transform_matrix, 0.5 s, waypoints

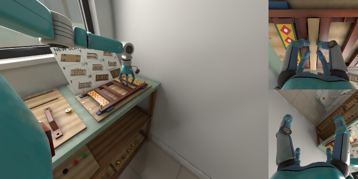R 444 -61 394, 0 0 -100, 0 100 0, 126, tips 0 -73 123, 72 0 123, 0 72 123, -72 0 123. L 511 455 47, -1 1 -100, -71 -71 0, 28, tips 0 20 122, 21 0 123, 0 -22 123, -22 0 123. Base. Head 42 32. Camera 143 60 331, 63 57 -53, 67 -74 0
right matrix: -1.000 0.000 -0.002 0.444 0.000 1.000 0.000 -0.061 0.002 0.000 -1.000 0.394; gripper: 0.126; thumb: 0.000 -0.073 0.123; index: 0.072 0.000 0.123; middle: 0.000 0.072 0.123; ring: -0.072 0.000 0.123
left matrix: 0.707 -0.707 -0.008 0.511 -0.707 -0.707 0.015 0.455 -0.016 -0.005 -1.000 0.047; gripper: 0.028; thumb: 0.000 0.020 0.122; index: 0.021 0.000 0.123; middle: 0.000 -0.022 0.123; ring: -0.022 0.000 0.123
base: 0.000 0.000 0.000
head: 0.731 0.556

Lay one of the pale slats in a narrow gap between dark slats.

right matrix: -1.000 0.000 -0.001 0.445 0.000 1.000 0.000 -0.061 0.001 0.000 -1.000 0.394
left matrix: 0.705 -0.709 -0.009 0.511 -0.709 -0.705 0.019 0.455 -0.020 -0.007 -1.000 0.042; gripper: 0.013; thumb: 0.000 0.014 0.119; index: 0.009 0.000 0.118; middle: 0.000 -0.009 0.117; ring: -0.009 0.000 0.118
